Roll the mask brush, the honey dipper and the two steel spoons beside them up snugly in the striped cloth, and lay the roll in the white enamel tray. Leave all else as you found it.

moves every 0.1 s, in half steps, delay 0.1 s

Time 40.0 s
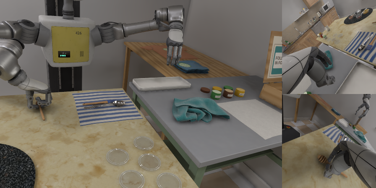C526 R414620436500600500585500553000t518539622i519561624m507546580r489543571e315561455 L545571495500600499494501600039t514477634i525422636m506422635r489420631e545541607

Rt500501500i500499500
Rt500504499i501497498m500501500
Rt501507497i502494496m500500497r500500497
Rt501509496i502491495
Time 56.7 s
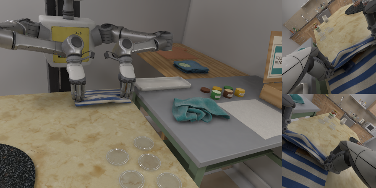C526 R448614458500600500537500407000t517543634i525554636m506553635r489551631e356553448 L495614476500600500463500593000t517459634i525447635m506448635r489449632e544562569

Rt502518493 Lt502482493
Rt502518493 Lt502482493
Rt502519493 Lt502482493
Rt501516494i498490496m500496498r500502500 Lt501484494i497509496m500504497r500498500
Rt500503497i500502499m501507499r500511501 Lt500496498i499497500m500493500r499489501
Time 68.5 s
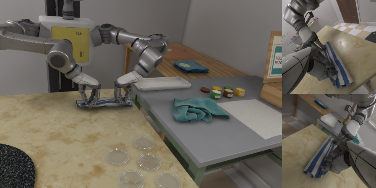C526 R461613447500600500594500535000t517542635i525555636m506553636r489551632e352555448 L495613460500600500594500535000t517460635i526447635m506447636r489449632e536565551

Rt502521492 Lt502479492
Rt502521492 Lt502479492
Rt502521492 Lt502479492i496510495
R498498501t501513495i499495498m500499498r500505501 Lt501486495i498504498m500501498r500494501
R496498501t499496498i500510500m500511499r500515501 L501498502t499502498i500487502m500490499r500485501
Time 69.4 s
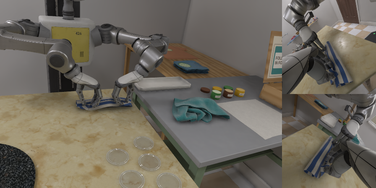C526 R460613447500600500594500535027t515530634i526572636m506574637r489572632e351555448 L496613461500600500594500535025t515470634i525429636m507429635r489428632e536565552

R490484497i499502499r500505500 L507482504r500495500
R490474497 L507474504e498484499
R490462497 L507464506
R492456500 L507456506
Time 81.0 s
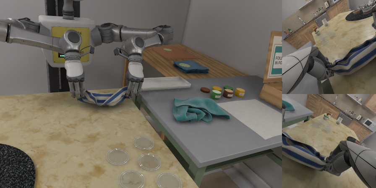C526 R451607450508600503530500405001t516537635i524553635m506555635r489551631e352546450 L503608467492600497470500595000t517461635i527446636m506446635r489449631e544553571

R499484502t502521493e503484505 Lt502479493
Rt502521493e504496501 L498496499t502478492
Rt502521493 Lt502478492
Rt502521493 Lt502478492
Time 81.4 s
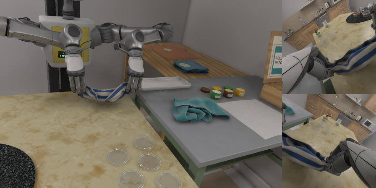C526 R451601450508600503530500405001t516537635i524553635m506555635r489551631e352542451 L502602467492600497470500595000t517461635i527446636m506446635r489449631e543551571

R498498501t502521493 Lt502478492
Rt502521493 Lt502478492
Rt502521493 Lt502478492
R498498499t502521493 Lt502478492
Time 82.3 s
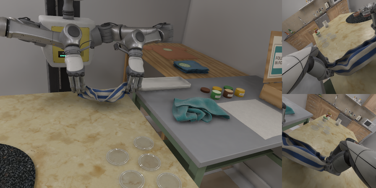C526 R451601450508600503530500405001t516537635i524553635m506555635r489551631e352542451 L502602467492600497470500595000t517461635i527446636m506446635r489449631e543550571

R500456506t502521493 L501454504t502478492
R508438515t502521493m500494498 L506434514t502478492e494460513
R524446534504498501500t502521493 L523442535504498501500t502478492
R543468553507498504500t502521492 L541464555508498502500t502478492
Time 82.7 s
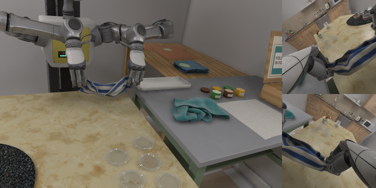C526 R453593452509600503530500405001t516537635i524553635m506555635r489551631e353538452 L503593468492600497470500595000t517461635i527446636m506446635r489449631e543546573

R560486568507496504500t502521492m500494497e577480513 L555486571509498505500t502478492
R564496576507496504500t502522492e583486515 L563496580509496505500t502478492
R564498578510496503500t502522493e583492517 L564498584509496505500t502478492
R564498578510496503500t502522493e585494521 L562496583510496503500t502478492
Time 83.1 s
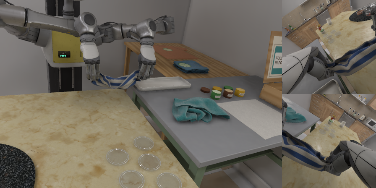C526 R465591466505599509533507406001t516537635i524553635m507555636r489551631e367534454 L515591483489599503467494594000t517461635i527446636m506446635r489449631e545542587

R564498576510496503500t502522492 L562498583510496503500t502478492
R564498576510496503500t502522492 L562498583512498503500t502478492
R564498576510498503500t502522492 L562498583512498503500t502478492
R564498578510498503500t502522492 L563496582510496503500t502478492
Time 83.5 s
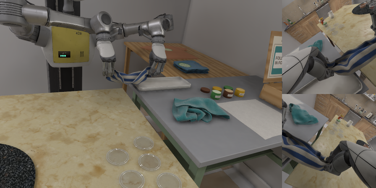C526 R479591482502599516535514407001t516537635i524553635m507555636r489551631e384533460 L529591501486599509466486593000t517460635i527446636m506446635r489449631e545541606

R564498578510496503500t502522492 L563498582510496503500t502478492
R564498576510496503500t502522492 L562498583512496503500t502478492
R564498576510496501500t502522492e576502548 L562498583512496503500t502478492
R564498576510496501500t502522492 L563498582510496503500t502478492
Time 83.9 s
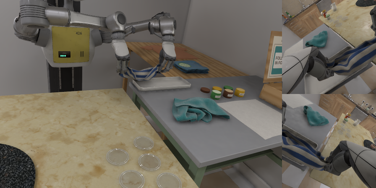C526 R493591498499597523536522409001t516537635i524553635m507555636r489551631e401533468 L542591518484597516463479591000t517460635i527446636m506446635r489449631e543540621

R564498578508496502500t502522492 L562498583510498503500t502478492
R564500578508496502500t502522492 L562498583512498503500t502478492
R564498578510496501500t502522492 L563498582512496503500t502478492
R553498564510498501500t502522492 L551498570510496503500t502478492
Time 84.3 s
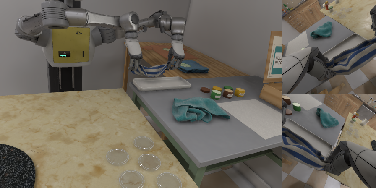C526 R506591515496596529538528412001t516537635i524553635m507555636r489551631e416534480 L555591536481596522462472588000t517460635i527446636m506446635r489449631e539539633

R527498537t502522492 L529496539t502478492
Rt502522492 Lt502478492
Rt502522492 Lt502478492
Rt502522492 L494496498t502478492
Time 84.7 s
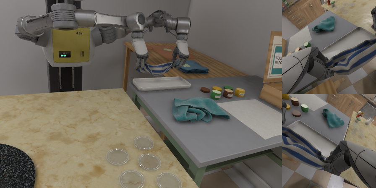C526 R512591521495595532538531413001t516537635i524553635m507555636r489551631e423536487 L561591543479595524461469587000t517460635i527446636m506446635r489449631e537539638

Rt502522492 Lt502478492
Rt502522492 Lt502478492
Rt502522492 Lt502478492
Rt502522492 Lt502478492
Rt502522492 Lt502478492
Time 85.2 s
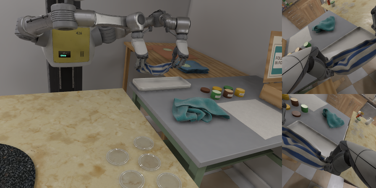C526 R512591521496595532539531413001t516537635i524553635m507555636r489551631e423536486 L561591543480595525461469587000t517460635i527446636m506446635r489449631e537539638

Rt502522492 Lt502478492
Rt502522492 Lt502478492
Rt502522492 Lt502478492
Rt502522492 Lt502478492
Rt502522492 Lt502478492
Rt502522492 Lt502478492
Rt502522492 Lt502478492
Rt502522492 Lt502478492
Rt502522492 Lt502478492
Rt502522492 Lt502478492
Rt502522492 Lt502478492
Rt502522492 Lt502478492
Rt502522492 Lt502478492
Rt502522492 Lt502478492
Rt502522492 Lt502478492
Rt502522492 Lt502478492
Rt502522492 Lt502478492
Rt502522492 Lt502478492
Rt502522492 Lt502478492
Rt502522492 Lt502478492
Rt502522492 Lt502478492
Rt502522492 Lt502478492
Rt502522492 Lt502478492
Rt502522492 Lt502478492
Rt502522492 Lt502478492
Rt502522492 Lt502478492
Rt502522492 Lt502478492
Rt502522492 Lt502478492
Rt502522492 Lt502478492
Rt502522492 Lt502478492
Rt502522492 Lt502478492
Rt502522492 Lt502478492
Rt502522492 Lt502478492
Rt502522492 Lt502478492
Rt502522492 Lt502478492
Rt502522492 Lt502478492
Rt502522492 Lt502478492
Rt502522492 Lt502478492
Rt502522492 Lt502478492
Rt502522492 Lt502478492
Rt502522492 Lt502478492
Rt502522492 Lt502478492
Rt502522492 Lt502478492
Rt502522492 Lt502478492
Rt502522492 Lt502478492
Rt502522492 Lt502478492
Rt502522492 Lt502478492
Rt502522492 Lt502478492
Rt502522492 Lt502478492
Rt502522492 Lt502478492
Rt502522492 Lt502478492
Rt502522492 Lt502478492
Rt502522492 Lt502478492
Rt502522492 Lt502478492
Rt502522492 Lt502478492
Rt502522492 Lt502478492
Rt502522492 Lt502478492
Rt502522492 Lt502478492
Rt502522492 Lt502478492
Rt502522492 Lt502478492
Rt502522492 Lt502478492
Rt502522492 Lt502478492
Rt502522492 Lt502478492
Rt502522492 Lt502478492
Rt502522492 Lt502478492
Rt502522492 Lt502478492
Rt502522492 Lt502478492
Rt502522492 Lt502478492
Rt502522492 Lt502478492
Rt502522492 Lt502478492
Rt502522492 Lt502478492
Rt502522492 Lt502478492
Rt502522492 Lt502478492
Rt502522492 Lt502478492
Rt502522492 Lt502478492
Rt502522492 Lt502478492
Rt502522492 Lt502478492
Rt502522492 Lt502478492
Rt502522492 Lt502478492
Rt502522492 Lt502478492
Rt502522492 Lt502478492
Rt502522492 Lt502478492
Rt502522492 Lt502478492
Rt502522492 Lt502478492
Rt502522492 Lt502478492
Rt502522492 Lt502478492
Rt502522492 Lt502478492
Rt502522492 Lt502478492
Rt502522492 Lt502478492
Rt502522492 Lt502478492
Rt502522492 Lt502478492
Rt502522492 Lt502478492
Rt502522492 Lt502478492
Rt502522492 Lt502478492
Rt502522492 Lt502478492
Rt502522492 Lt502478492
Rt502522492 Lt502478492
Rt502522492 Lt502478492
Rt502522492 Lt502478492
Rt502522492 Lt502478492
Rt502522492 Lt502478492
Rt502522492 Lt502478492
Rt502522492 Lt502478492
Rt502522492 Lt502478492
Rt502522492 Lt502478492
Rt502522492 Lt502478492
Rt502522492 Lt502478492
Rt502522492 Lt502478492
Rt502522492 Lt502478492
Rt502522492 Lt502478492
Rt502522492 Lt502478492
Rt502522492 Lt502478492
Rt502522492 Lt502478492
Rt502522492 Lt502478492
Rt502522492 Lt502478492
Rt502522492 Lt502478492
Rt502522492 Lt502478492
Rt502522492 Lt502478492
Rt502522492 Lt502478492
Rt502522492 Lt502478492
Rt502522492 Lt502478492
Rt502522492 Lt502478492
Rt502522492 Lt502478492
Rt502522492 Lt502478492
Rt502522492 Lt502478492
Rt502522492 Lt502478492
Rt502522492 Lt502478492
Rt502522492 Lt502478492
Rt502522492 Lt502478492
Rt502522492 Lt502478492
Rt502522492 Lt502478492
Rt502522492 Lt502478492
Rt502522492 Lt502478492
R503504490509500505500t502522492 L502504492509500505500t502478492
R511514476522500510500t502522492 L508514477522500510500t502478492
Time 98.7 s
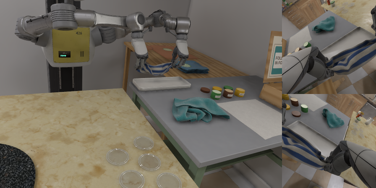C526 R512591521495594532539532413001t516537635i524553635m507555636r489551631e423536486 L561591543479595525461469587000t517460635i527446636m506446635r489449631e537539638

R517522461532500513500t502522492 L515522461532500513500t502478492e536508400
R519524453532500513500t502522492 L520524451532500513500t502478492
R517524453526500511500t502522492 L518522451526500509500t502478492
R516528459521500508500t502522492 L514526458521500508500t502478492
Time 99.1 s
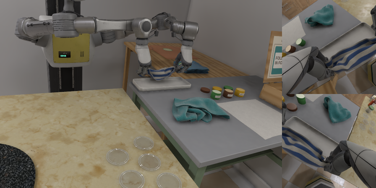C526 R516595514487585551534552422000t516537635i524553635m507555636r489551631e425543485 L564595535471585543465448578000t517460635i527446636m506446635r489449631e543541621

R513530466513500506500t502522492 L511528466513500506500t502478492
R510530470506500502500t502522492 L512530470508500502500t502478492
R508526477t502522492e512518509 L509526475t502478492m500506497
R505520481497500497500t502522492e509510507 L506520479497502497500t502478492
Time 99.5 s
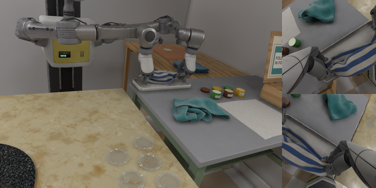C526 R518601507484580558532560427000t516537635i524553635m507555636r489551631e428550487 L567601529467580551467440573000t517460635i527446636m506446635r489449631e546544606

R505514483493500496500t502522492e507506506 L505512483491502495500t502478492
R505510483489500495500t502522492 L507508483489500495500t502478492
R504504487491500495500t502522492 L503502488491500495500t502478492
Rt502522492 L500500494t502478492
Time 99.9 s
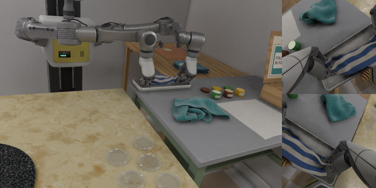C526 R520605503485582555534557425000t516537635i524553635m507555636r489551631e428551487 L569604525469582548467444576000t517460635i527446636m507446635r489449631e547545604

R496498499498500499500t502522492 Lt502478492
Rt502522492 Lt502478492
Rt502522492 Lt502478492
Rt502522492 Lt502478492
R499496498497500497500t502522492 L498498499496498499500t502478492
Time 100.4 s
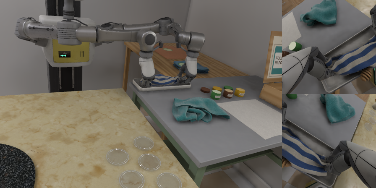C526 R521605502486583553534555424000t516537635i524553635m507555636r489551631e428551487 L569605524470584546466446577000t517460635i527446636m507446635r489449631e547546604

R500494494493500496500t502522492 L500496494493500496500t502478492
R500494492489500495500t502522492 L500494492489500495500t502478492
R501494490487500494500t502522492 L503492490487500494500t502478492
R501494490487500494500t502522492 L503492490487500494500t502478492
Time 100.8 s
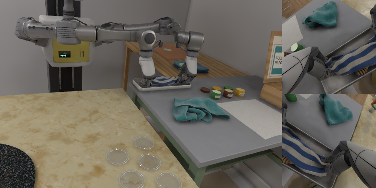C526 R521605500488587548536549421000t516537635i524553635m507555636r489551631e428550486 L570605522472587541465451580000t517460635i527446636m507446635r489449631e547545605

R503494490489500495500t502522492 L501494490487500494500t502478492
R502494492489500495500t502522492 L501494490487500494500t502478492
R500494492487500494500t502522492 L503494490487500494500t502478492
R500494494491500495500t502522492 L502494494491500495500t502478492
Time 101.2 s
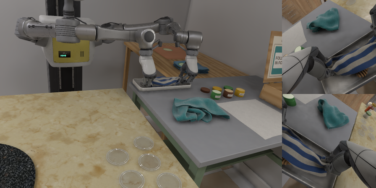C526 R522604498491591541537541417000t516537635i524553635m507555636r489551631e427549486 L571604520476591533463460584000t517460635i527446636m506447635r489449631e547545608

Rt502522492 L499496498t502478492
Rt502522492 Lt502478492
Rt502522492 Lt502478492
Rt502522492 Lt502478492
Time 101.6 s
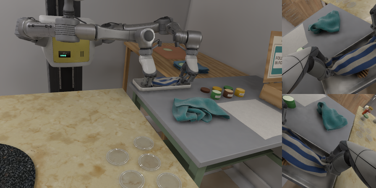C526 R523604497492592538538538416000t516537635i524553635m507555636r489551631e427548486 L571604519477592531463463585000t517460635i527446636m506447635r489449631e546546610

Rt502522492 Lt502478492
R495494505493500496500t502522492 L496494505493500496500t502478492
R491486512482500491500t502522492 L492486512483500493500t502478492
R489478518473500486500t502522492 L491476518474500489500t502478492
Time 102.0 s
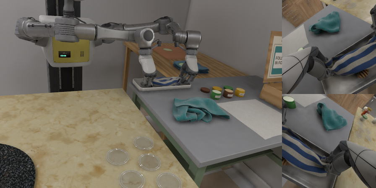C526 R523603497494593535538535414000t516537635i524553635m507555636r489551631e426548485 L571604519479594528462466586000t517460635i527446636m506447635r489449631e546545611

R488472520469500485500t502522492e493464504 L488472520468500487500t502478492
R489472516469500485500t502522492 L491470516467500485500t502478492
R492470514466500487500t502522492 L492468514465500484500t502478492
R492468512465500484500t502522492 L492466512465500484500t502478492
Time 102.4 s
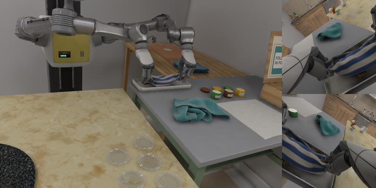C526 R521598500504599514541511409000t516538635i524553635m507555636r489551631e424541485 L570598522488599506460489591000t517460635i527446636m506447635r489449631e543544625

R492466514465500484500t502522492 L492466514462500486500t502478492
R491474510472500488500t502521492 L492474512470500490500t502478492
R495486505485500494500t502521492 L494486507t502478492
Rt502521492 L498496501496500499500t502478492
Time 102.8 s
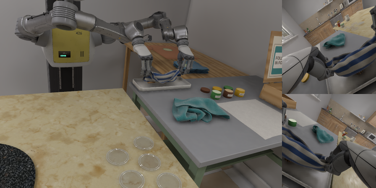C526 R521593501513599491541487410000t516537635i524553635m507555636r489551631e424534487 L569593523498599484460514591000t517460635i527446636m506447635r489449631e537541639

Rt502522493 Lt502478492
Rt502522493 Lt502478492
Rt502522493 Lt502478492
Rt502521492 Lt502478492
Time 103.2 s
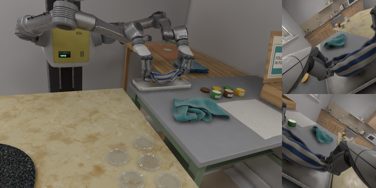C526 R521593501514599491540486410000t516538635i524553635m507555636r489551631e424534488 L570593523498599484460514591000t517460635i527446636m506447635r489449631e537541640

Rt502522492 Lt502478492
Rt502522492 Lt502478492
R498486499493500496500t502522492 L496484499493500496500t502478492
R498470499484500491500t502522492 L499468498484500491500t502478492
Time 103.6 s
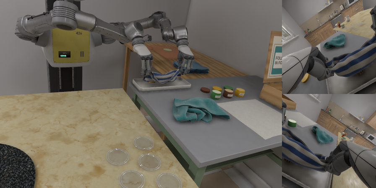C526 R521593501513599491541486410000t516538635i524553635m507555636r489551631e424534488 L570593523498599484460514591000t517460635i527446636m506447635r489449631e537541640

R498458499478500490500t502522492 L498458499476500489500t502478492
R498458499476500489500t502522492e502472521 L498458499476500489500t502478492
R499460498476500489500t502522492 L499460498476500489500t502478492
R499460498476500489500t502522492 L501460496476500489500t502478492
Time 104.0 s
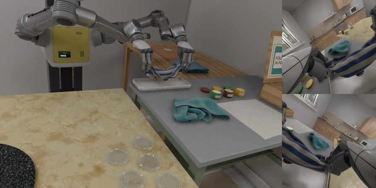C526 R521585500521595476539469413000t516538635i524553635m507555636r489551631e423530490 L570585522505595468462531587000t517460635i527446636m506447635r489449631e534540645

R499472498483500493500t502522492 L499472498483500493500t502478492
Rt502521492 L496488501t502478492
Rt502521492 Lt502478492
Rt502521492 Lt502478492
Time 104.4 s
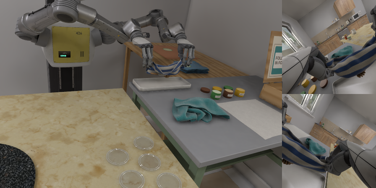C526 R522580499524591467538460417000t516538635i524553635m507555636r489551631e423526493 L570580521509591460463541584000t517460635i527446636m506447635r489449631e532539648

Rt502522493 Lt502478492
Rt502522493 Lt502478492
Rt502522493 Lt502478492
Rt502521492 L496496499t502478492
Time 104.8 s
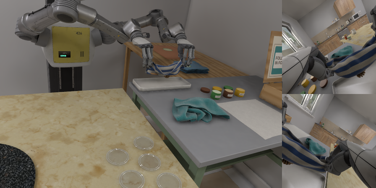C526 R522580499524591467538460417000t516538635i524553635m507555636r489551631e423526493 L570580521509591460463541584000t517460635i527446636m506447635r489449631e532539648

Rt502521492 Lt502478492
Rt502521492 Lt502478492
Rt502522492 Lt502478492
Rt502522493 Lt502478492
R486496492t502522493 L488496492t502478492
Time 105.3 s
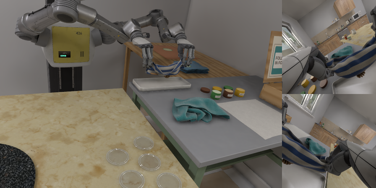C526 R522580499524591467538460417000t516538635i524553635m507555636r489551631e423526493 L570580521509591460463541584000t517460635i527446636m506447635r489449631e532539648

R461498469502500501500t502522492 L463498469502500501500t502478492
R440498448504502501500t502521492e450490447 L438498448504500501500t502478492
R430500437506502502500t502521492e440490440 L428498437504500501500t502478492
R430498439506500502500t502521492e437492443 L430496439504502501500t502478492
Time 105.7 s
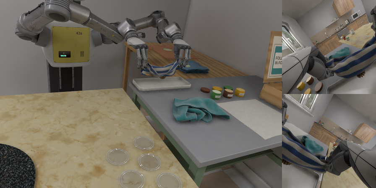C526 R514581492524592468537461416000t516538635i524553635m507555636r489551631e418525486 L562580513508592461463539584000t517460635i527446636m506447635r489449631e535540644

R429498441t502522492e434496445 L431498442503502503500t502478492
R431498442503500503500t502522493e433496448 L431498442503500503500t502478492
R429498441505502504500t502522493e432498452 L430498439504500501500t502478492e528508427
R429500441505502504500t502522492e431500456 L430498439504502501500t502478492
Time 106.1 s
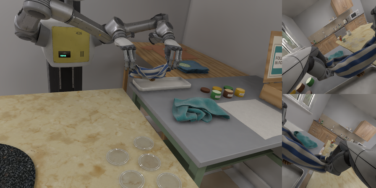C526 R499581479523593471538464415000t516538635i524553635m507555636r489551631e403523474 L548581501506593464462536585000t517460635i527446636m506447635r489449631e541543632

R430498439506502502500t502521492e427502457 L430498439504502501500t502478492
R432498440506500502500t502521492e424504460 L429500441503500503500t502478492
R432500440503500503500t502521492e423506464 L430498439503500503500t502478492
R429500441503500503500t502522492e422506468 L432498440504500501500t502478492
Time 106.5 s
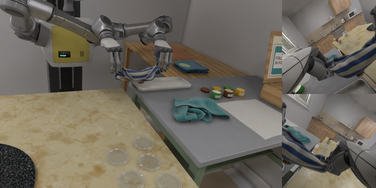C526 R485581467521594475538468413000t516538635i524553635m507555636r489551631e387523465 L534581488505594467462533587000t517460635i527446636m506447635r489449631e545545616

R429498441505502504500t502522492e421506472 L432498440504500501500t502478492
R431500442505502504500t502522492e420506476 L431500442504500501500t502478492
R433504442t502522492e421512478 L431504442506502502500t502478492
R434512445506500502500t502522492e425518479 L434512445506502502500t502478492
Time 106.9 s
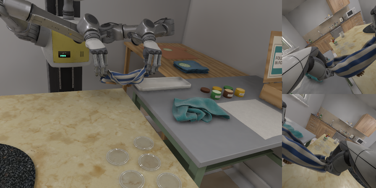C526 R471582454519596477538472412000t516538635i524553635m507555636r489551631e370524459 L520581476504595470462529588000t517460635i527446636m506447635r489449631e547546597

R440526448508500502500t502522492e433524481 L440526448505500504500t502478492
R443538451507500504500t502522492e440528484 L445538452505500504500t502478492
R446546454507500504500t502522492e446534485 L446546454508500502500t502478492
R448548455507500504500t502522492e448534486 L448548455508500502500t502478492
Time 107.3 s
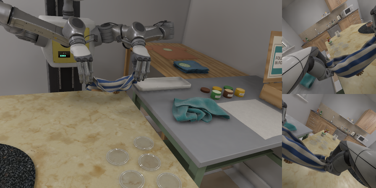C526 R459588444517597482539476411000t516538635i524553635m507555636r489551631e355528456 L508588465501597474462524589000t517460635i527446636m506447635r489449631e545549580

R448550455508500502500t502522492e449534488 L448548455507500504500t502478492
R452550462506500502500t502522492e457532490 L454548463505500504500t502478492
R463548477t502522492 L463548477t502478492
R474544495498500499500t502522492 L474546497496500499500t502478492
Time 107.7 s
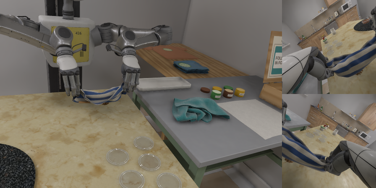C526 R449599435515598487539482410000t516538635i524553635m507555636r489551631e345535453 L498599456499598480461519590000t517460635i527446636m506447635r489449631e541553565

R485542510494500498500t502522492 L484544512492500498500t502478492
R488540522491500495500t502522492 L492540523491500495500t502478492
R487536525489500495500t502522492 L493534527489500495500t502478492
R484532527489500495500t502522492 L490530528488500497500t502478492
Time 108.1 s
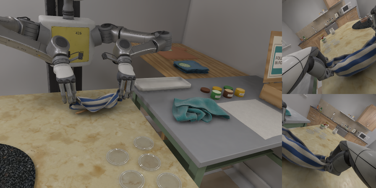C526 R446608437517597482539477411000t516538635i524553635m507555636r489551631e342542451 L495608458502597475462524589000t517460635i527446636m506447635r489449631e542561563

R484526527493500496500t502522492 L490528528492500498500t502478492
R487524525494500498500t502521492e504520495 L493524527495500496500t502478492
R485520523496500499500t502521492e505516497 L493520527495500496500t502478492
R488516520496500499500t502522492e501514496 L494516523t502478492
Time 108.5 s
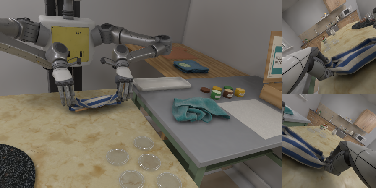C526 R443613442520595477538471412000t516538635i524553635m507555636r489551631e341547450 L494613464504595469462530587000t517460635i527446636m506447635r489449631e543568566

R492508512t502522493e502508499 Lt502478492
Rt502522493 L499502504t502478492
Rt502522492 Lt502478492
Rt502522492 Lt502478492
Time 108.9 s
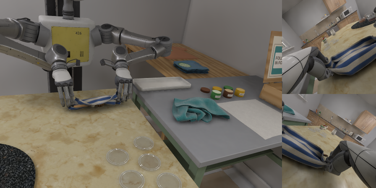C526 R442615444520595475538469413000t516538635i524553635m507555636r489551631e341549450 L493615466505595468462531587000t517460635i527446636m506447635r489449631e544570568

Rt502521492 Lt502478492
Rt502521492 Lt502478492
Rt502521492 Lt502478492
Rt502522492 L499500502t502478492
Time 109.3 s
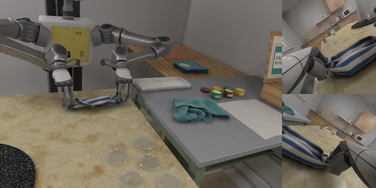C526 R442615444520595476538469413000t516538635i524553635m507555636r489551631e341549450 L493615466504595468462531587000t517460635i527446636m506447635r489449631e544570568

Rt502522492 Lt502478492
Rt502522492 Lt502478492
Rt502522492 L500498500t502478492
Rt502522492 Lt502478492
